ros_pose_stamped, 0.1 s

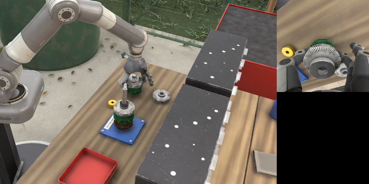R 589 219 52, 0 -1 -100, 79 61 -1, 83, tips 0 -56 176, 30 94 176, 0 50 178, -30 96 176. Camera 562 -985 1012, 4 77 -64, 100 1 7
pose: {position: {x: 0.5894, y: 0.2191, z: 0.0518}, orientation: {x: 0.443, y: 0.896, z: -0.003, w: 0.000}}
gripper: {position: 0.0830}
thumb: {thumb_x: 0.0000, thumb_y: -0.0561, thumb_z: 0.1760}
index: {index_x: 0.0303, index_y: 0.0943, index_z: 0.1759}
middle: {middle_x: 0.0000, middle_y: 0.0502, middle_z: 0.1779}
ring: {ring_x: -0.0303, ring_y: 0.0960, ring_z: 0.1756}

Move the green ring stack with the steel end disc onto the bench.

pose: {position: {x: 0.5895, y: 0.2192, z: 0.0316}, orientation: {x: 0.443, y: 0.897, z: 0.000, w: 0.002}}
gripper: {position: 0.0680}
thumb: {thumb_x: 0.0000, thumb_y: -0.0268, thumb_z: 0.1710}
index: {index_x: 0.0303, index_y: 0.0944, index_z: 0.1758}
middle: {middle_x: 0.0000, middle_y: 0.0053, middle_z: 0.1661}
ring: {ring_x: -0.0303, ring_y: 0.0956, ring_z: 0.1758}
